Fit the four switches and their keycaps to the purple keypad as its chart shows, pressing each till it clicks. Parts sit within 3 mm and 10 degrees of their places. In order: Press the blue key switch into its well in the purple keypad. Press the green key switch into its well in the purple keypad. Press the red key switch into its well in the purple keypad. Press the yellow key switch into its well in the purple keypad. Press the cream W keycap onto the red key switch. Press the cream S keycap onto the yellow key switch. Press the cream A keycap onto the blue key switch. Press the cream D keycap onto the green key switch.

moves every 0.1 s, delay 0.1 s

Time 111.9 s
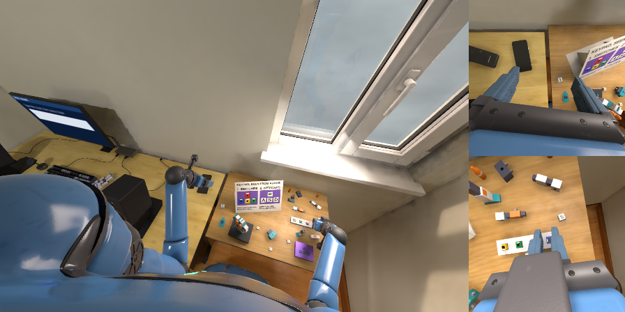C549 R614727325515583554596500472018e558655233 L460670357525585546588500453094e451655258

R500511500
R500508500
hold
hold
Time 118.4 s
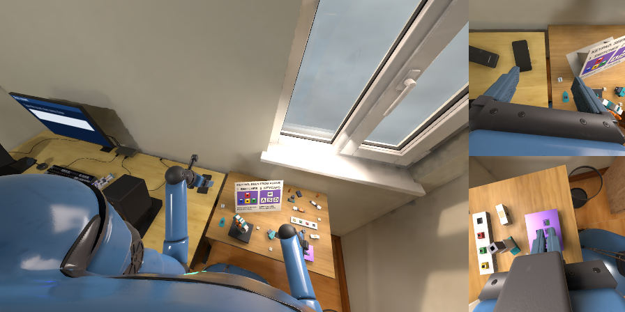C549 R588727288555582485472501404008e554655221 L460670357525585546588500453094e451655259

R506472515501503502500
R509473529500505503500
R512477542500505503500
R514484549
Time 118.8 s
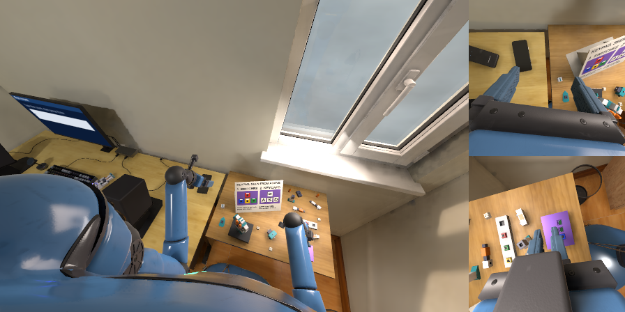C549 R591715298551584483467501406018e554655226 L460670357525585546588500453094e451655259

R514492551499498500500
R514502552499495499500
R513511548499494498500
R508522531
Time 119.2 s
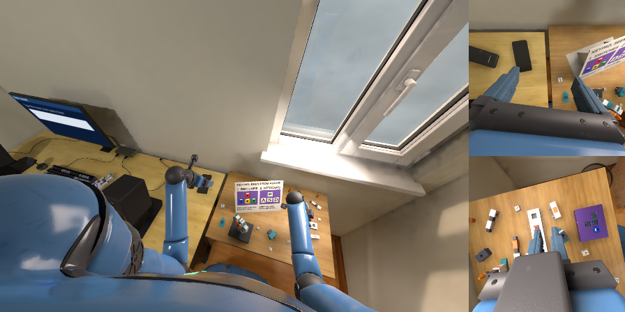C549 R597714320552584484470500405018e557653248 L460670357525585546588500453094e450655258

R503529513
R501527503
R500519500
R499513499
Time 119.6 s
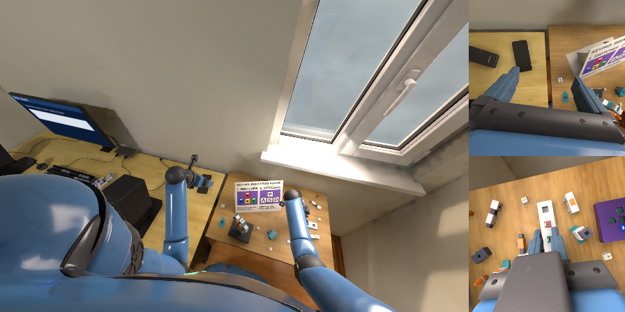C549 R599725326553583484471500404018e558649260 L460670357525585546588500453094e450655258

R499508500
hold
hold
hold
R500504499
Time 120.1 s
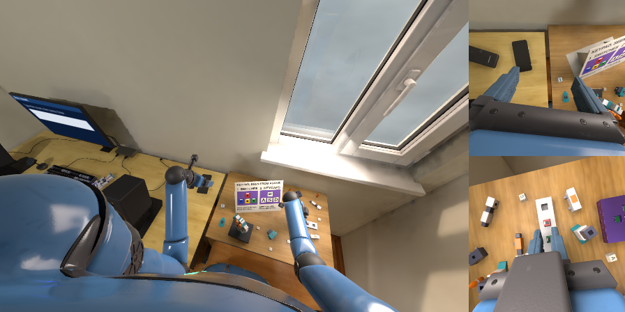C549 R599728326553584485472500404018e558649262 L460670357525585546588500453094e451655258

R500508498
R500508499500499499500
R500507500
R500505500500500500500
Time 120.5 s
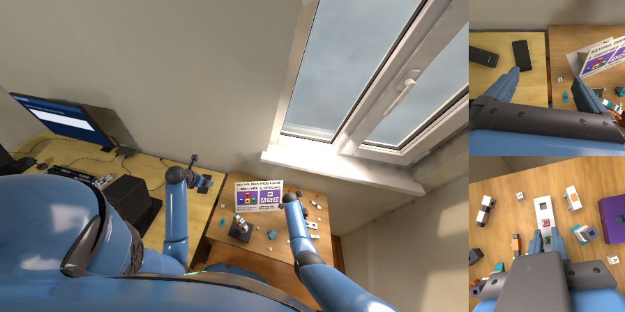C549 R599730326553583485472500404018e558648263 L460670357525585546588500453094e451655259

R500504500
hold
hold
R500500500500500500482
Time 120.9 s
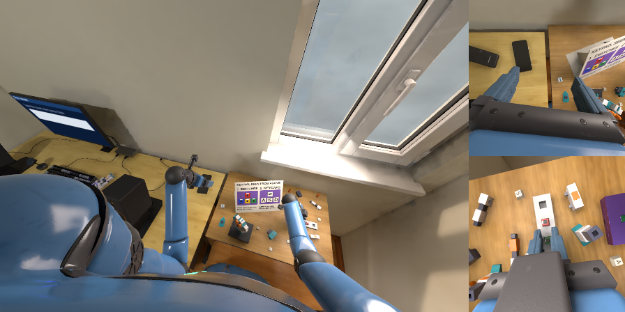C549 R599732326553583485472500404018e559648264 L460670357525585546588500453094e451655258

R500500500
hold
hold
hold
hold
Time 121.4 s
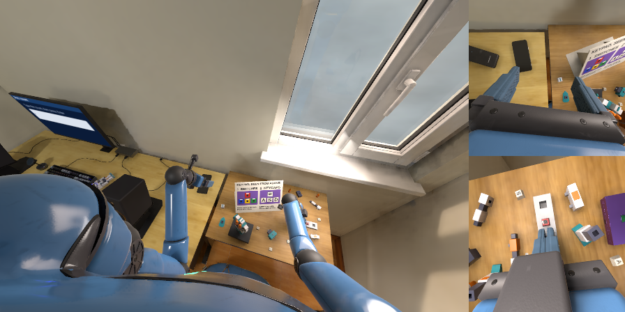C549 R599732326553583485472500404003e559648264 L460670357525585546588500453094e451655258

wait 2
R500496500
R500492499
R501487498
R504482497500501501500
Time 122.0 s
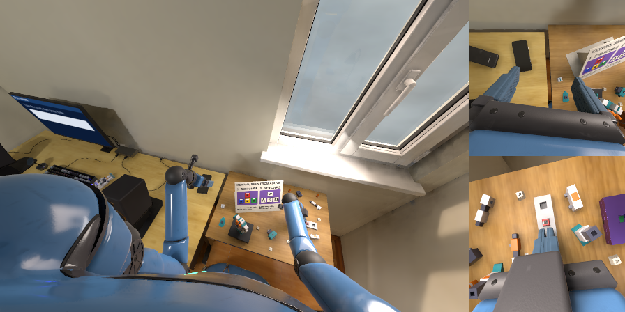C549 R599731326553583485472500404003e559648263 L460670357525585546588500453094e451655258

R511479489500502502500
R517479479501502503500
R514485463501497503500
R507492450501493503500
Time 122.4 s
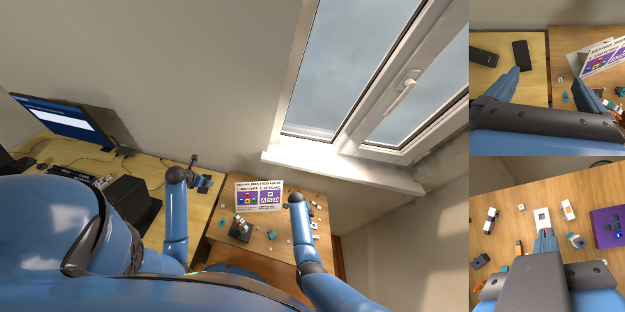C549 R603722321550585485470500404003e559651254 L460670357525585546588500453094e451655258

R496500444500494499500
R487506445499497495500
R484510453498501495500
R486512463498504497500
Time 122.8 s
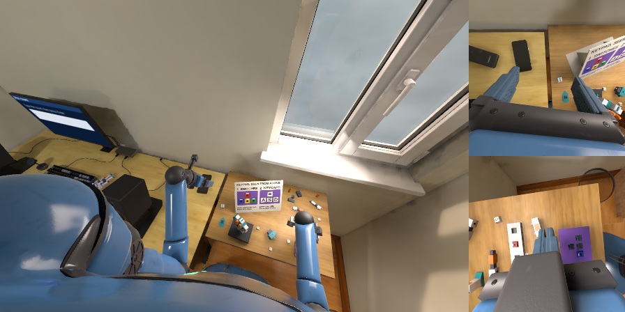C549 R602721299552585489478501402003e554655229 L460670357525585546588500453094e450655259

R490513474499504498500
R493512484500503500500
R496510491500502501500
R498507497
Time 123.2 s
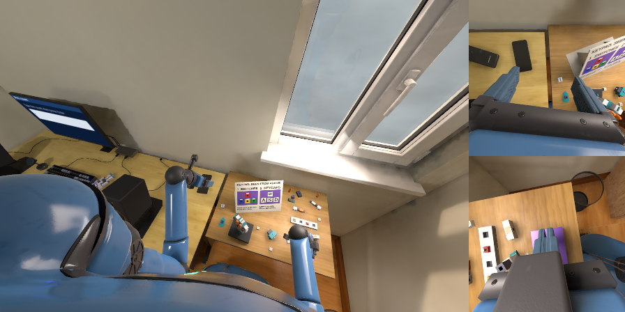C549 R597726286554583485473500404003e553655219 L460670357525585546588500453094e451655258

R499504499
hold
hold
R500502500500500499500
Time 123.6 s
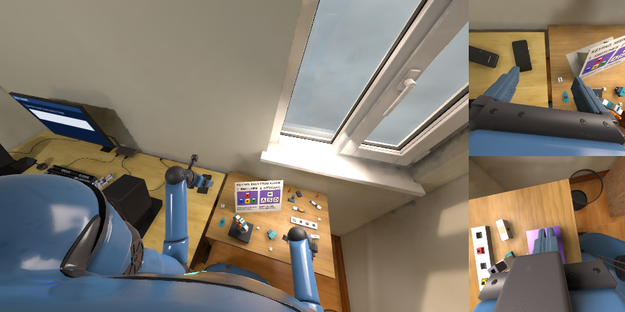C549 R597729285553583485473500404003e553655219 L460670357525585546588500453094e451655259

R500504500500500498500
R500504501
R500504501
R500504500
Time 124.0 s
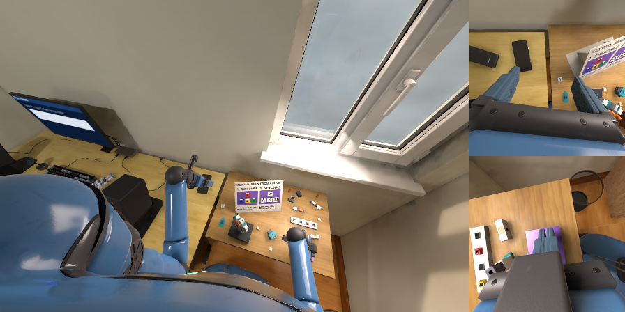C549 R597730285555582485472500404003e553655220 L460670357525585546588500453094e450655259

R500503500
R500503500
R500504500
hold
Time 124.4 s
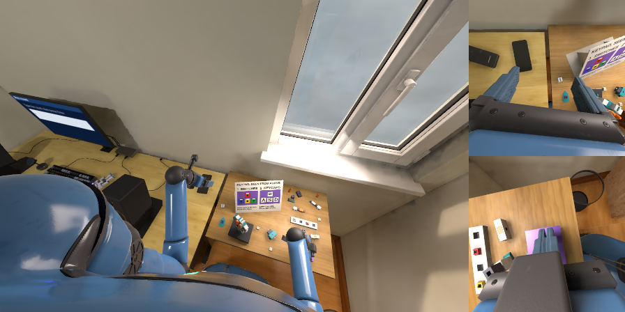C549 R597731285555582485472500404003e553655220 L460670357525585546588500453094e451655259

hold
R500501500500500500514
R500500500500500500506
R500499500
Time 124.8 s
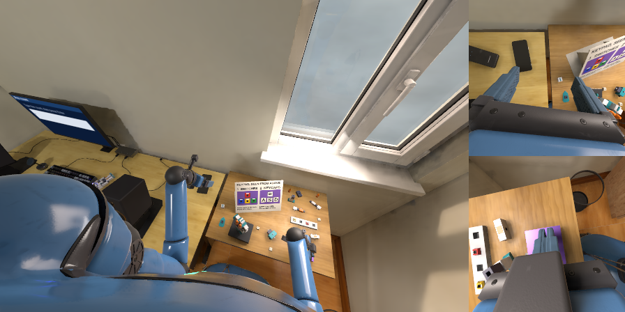C549 R597731285555582485472500404003e553655220 L460670357525585546588500453094e451655259

hold
hold
hold
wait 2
R500497499
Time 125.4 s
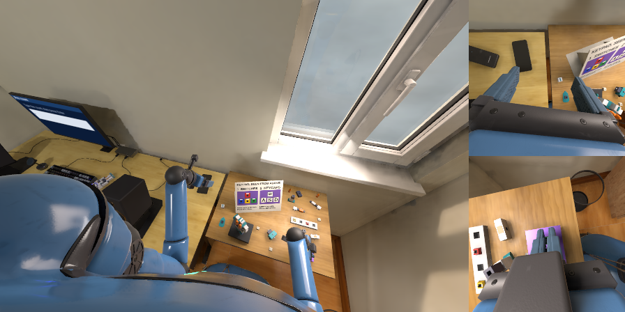C549 R597731285555582485472501404008e553655220 L460670357525585546588500453094e451655259

R500493500
R501489502
R503486506500499501510
R508485515500498501500
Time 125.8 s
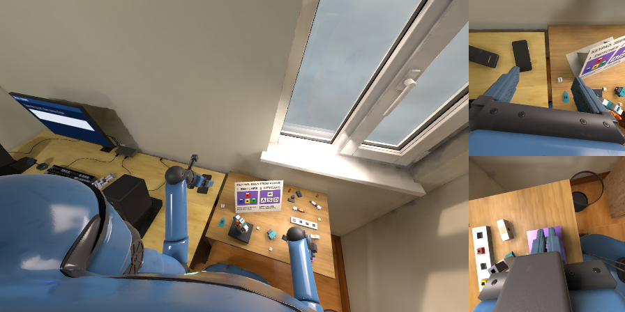C549 R597728286555582485473501404008e553655219 L460670357525585546588500453094e451655259

R513486525
R519490534
R523495541
R521500545499501499500
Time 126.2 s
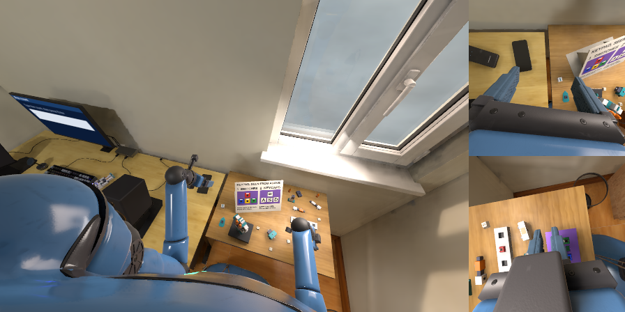C549 R602722296554583486474500403018e554655228 L460670357525585546588500453094e451655259

R515504546
R507505541
R500506533501501500500
R496507524501501501500
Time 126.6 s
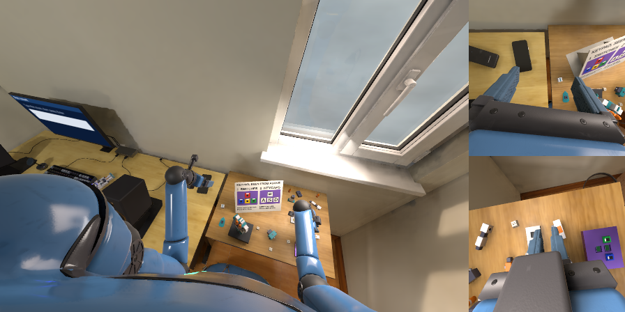C549 R609724315555582484473499404018e559652250 L460670357525585546588500453094e450655258

R495506516501500502500
R497506509
R499505504
R499503500
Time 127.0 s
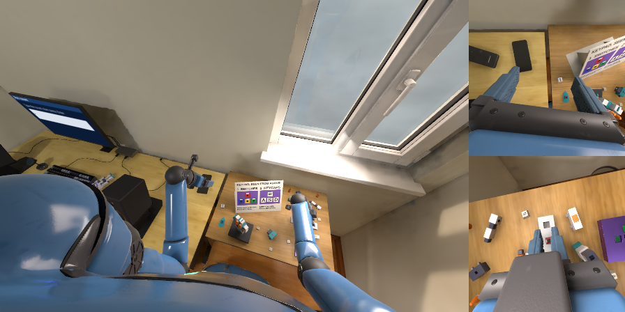C549 R608727323554583485472500404018e561649259 L460670357525585546588500453094e451655258

hold
hold
hold
R500503500
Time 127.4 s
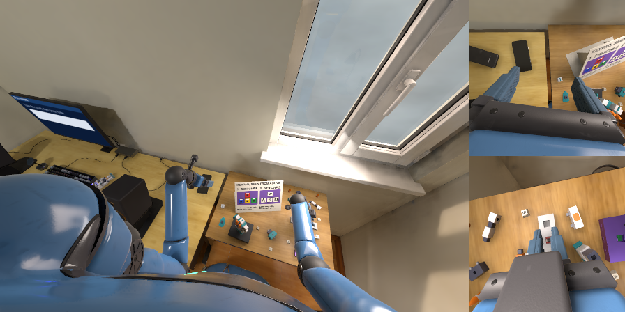C549 R608728323554583485472500404018e561649260 L460670357525585546588500453094e451655259

R500507501
R500508501
R500507500
R500506500
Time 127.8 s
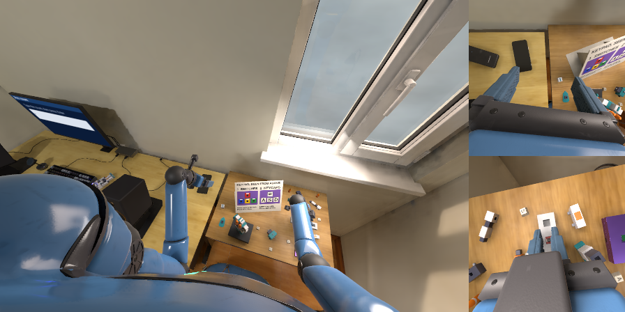C549 R608731324553583485472500404018e561649261 L460670357525585546588500453094e450655258

R500504500
hold
hold
R500500500500501500482
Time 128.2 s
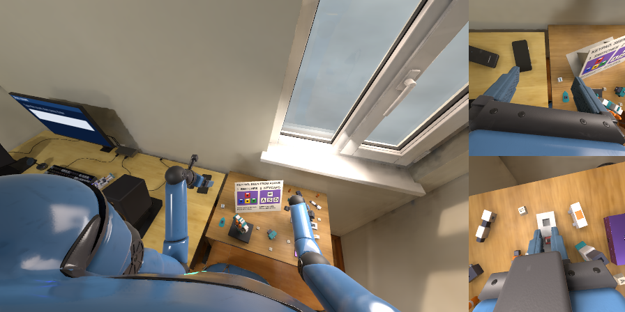C549 R608732324554583485472500404018e561648262 L460670357525585546588500453094e451655258

hold
hold
hold
hold
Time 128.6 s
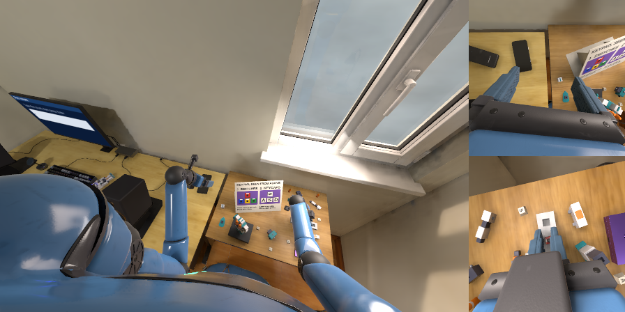C549 R608732324553583484472500404008e561648263 L460670357525585546588500453094e451655258

R500499500
hold
hold
R500497500
R500493500
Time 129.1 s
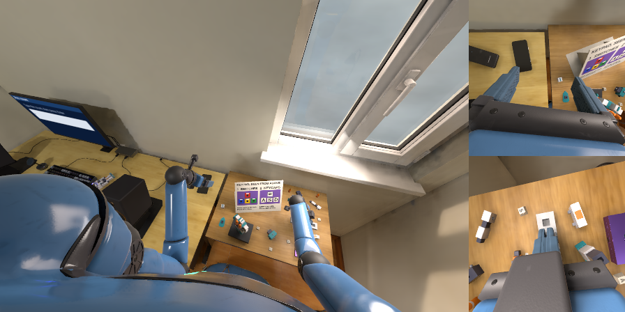C549 R608732324553583484472500404003e561648263 L460670357525585546588500453094e451655259

R500489498
R501486494
R502484485500500501500
R503484475500501501500
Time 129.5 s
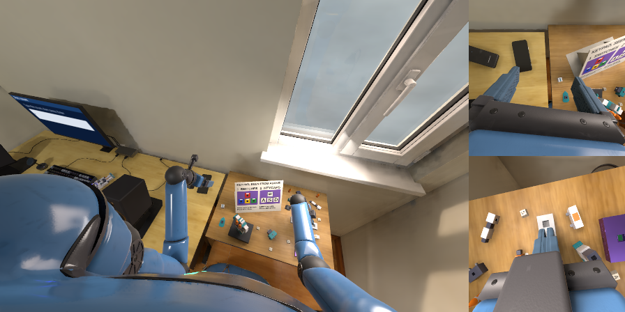C549 R608727323553583484472500404003e561649259 L460670357525585546588500453094e451655258

R500488464500502501500
R494493455500502501500
R486498453
R480503457500501500500
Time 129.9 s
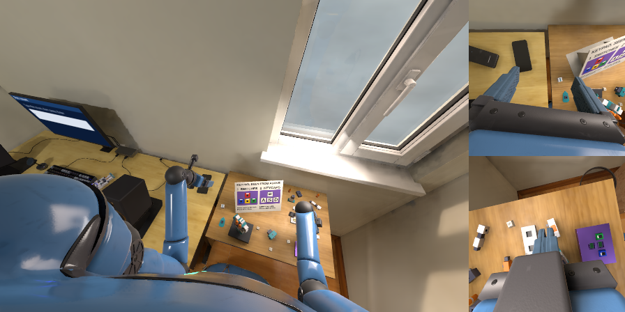C549 R607722308551585484470500405003e558654242 L460670357525585546588500453094e450655258

R477507467500501499500
R477510478499500498500
R481510488499499499500
R487509493499498499500
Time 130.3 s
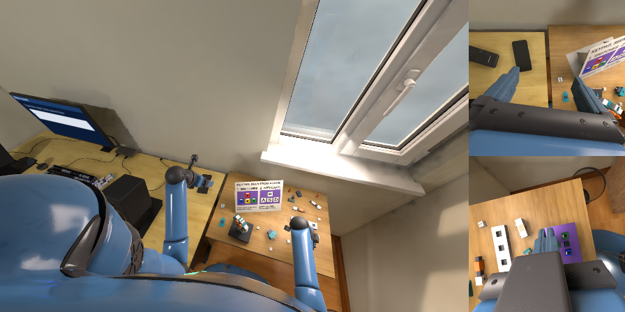C549 R598725293552584484469500405003e554655227 L460670357525585546588500453094e451655259

R493507496
R496505499
hold
hold
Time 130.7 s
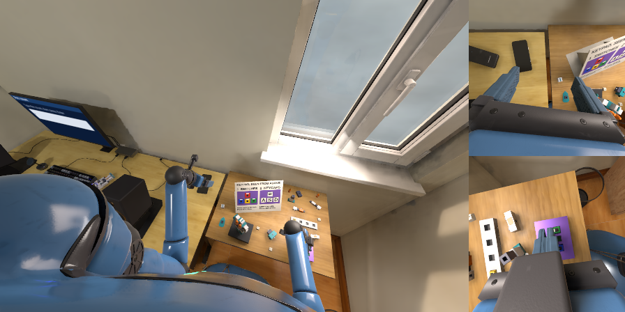C549 R593728291553583484471500404003e554655225 L460670357525585546588500453094e450655258

hold
R500501500503500499500
R500503500505500499500
R500504499503500499500
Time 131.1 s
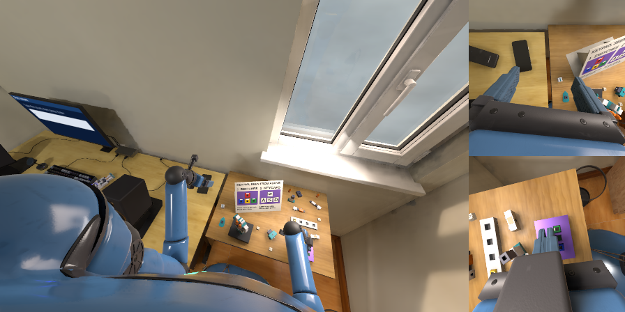C549 R593728291554583486471503404003e554655224 L460670357525585546588500453094e451655258

R500504499
R500504499
R500503500
R500504500
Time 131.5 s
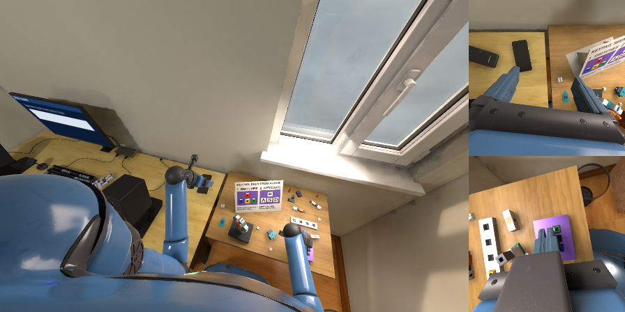C549 R593730291555583487471505404003e554655223 L460670357525585546588500453094e451655259

R500504500
R500503500
R500504500
hold
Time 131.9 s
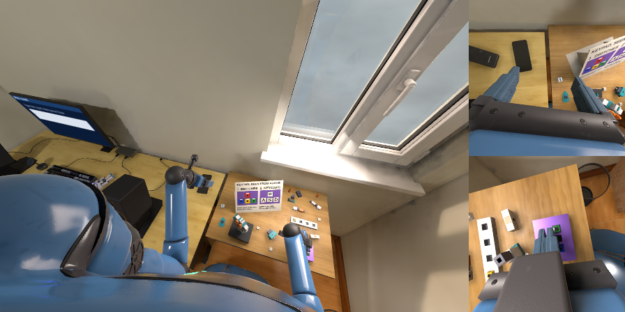C549 R594731291555583487471505404003e554655224 L460670357525585546588500453094e451655259

hold
hold
R500502500500500500514
R500500500500500500506
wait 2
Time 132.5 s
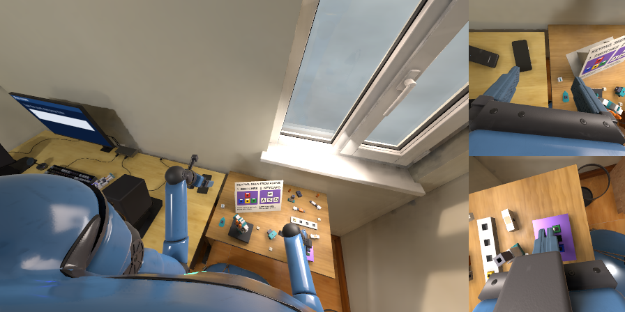C549 R593731291555582487471504404003e554655224 L460670357525585546588500453094e451655259

R500500500
hold
hold
hold
R500496500
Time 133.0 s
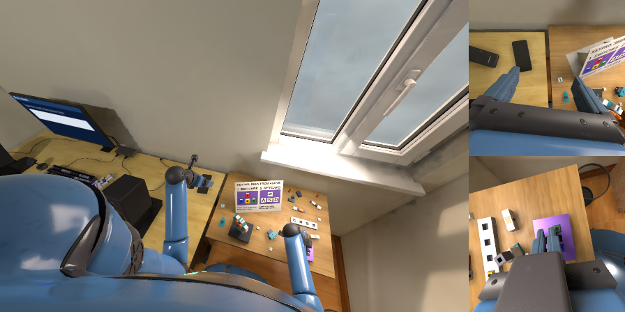C549 R593731291555583487471505404008e554655224 L460670357525585546588500453094e451655259

R500492500
R499487501
R497483502500502501510
R489481510500508501500
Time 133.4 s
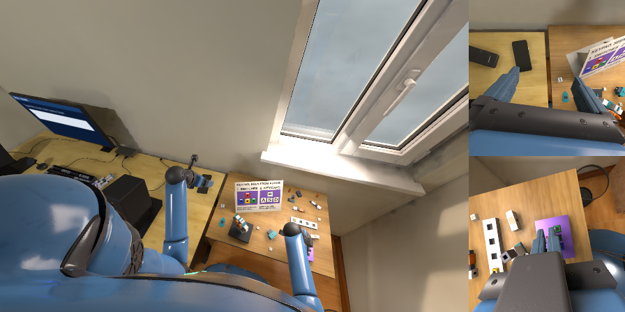C549 R593727291555583487471505405008e554655223 L460670357525585546588500453094e451655259

R481481520500514501500
R477484533499515502500
R478490544499512502500
R490498552498503500500
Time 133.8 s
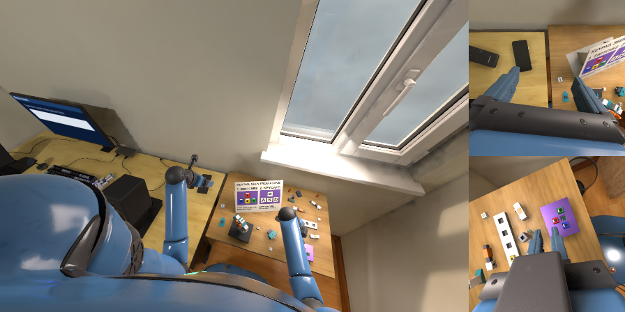C549 R585719303549584477453503412018e554655234 L460670357525585546588500453094e451655259

R503505553498493499500
R512509545498488500500
R517512534499487501500
R515513522500489501500
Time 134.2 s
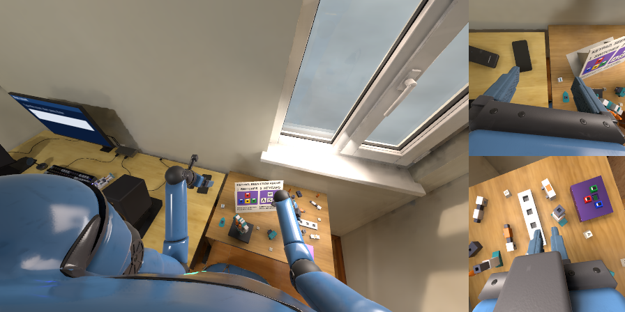C549 R587722323552583479462500407018e555650257 L460670357525585546588500453094e451655258

R510512513501492501500
R505510507501495501500
R502507502
hold
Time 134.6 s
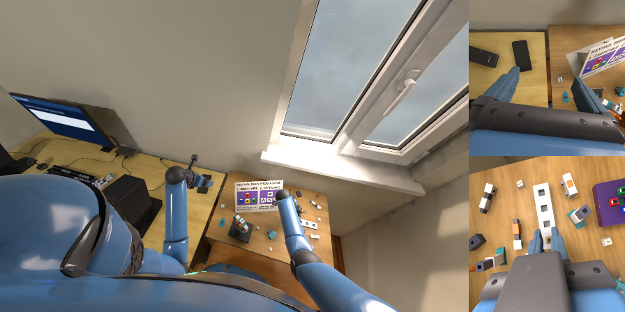C549 R590727329553583484472500404018e556648264 L460670357525585546588500453094e450655259

R500501500
hold
hold
R500503499
